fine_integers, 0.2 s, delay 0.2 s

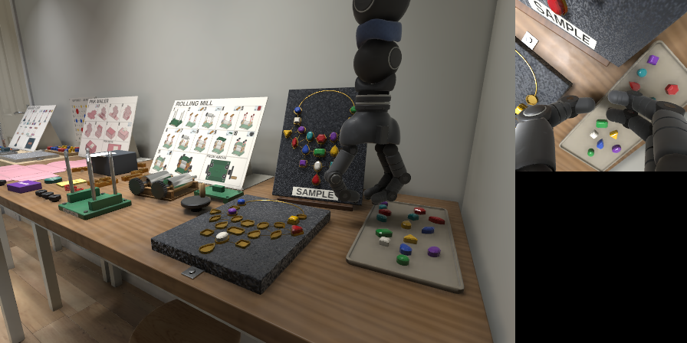R -54 -869 46, 2 -1 -100, -42 -91 0, 18, tips 0 -21 159, 15 19 160, -15 19 160. Base. Camera -388 -424 228, 84 -50 -23, -51 -86 -1
-5420,-86936,4625,30666,-6695,348,1757,0,-2082,15872,1517,1948,15977,-1517,1902,15966,0,0,0

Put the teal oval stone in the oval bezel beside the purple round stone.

-8346,-90154,3601,31040,-4438,488,1744,0,-2026,15813,1517,1926,15964,-1517,1883,15926,-4,0,0
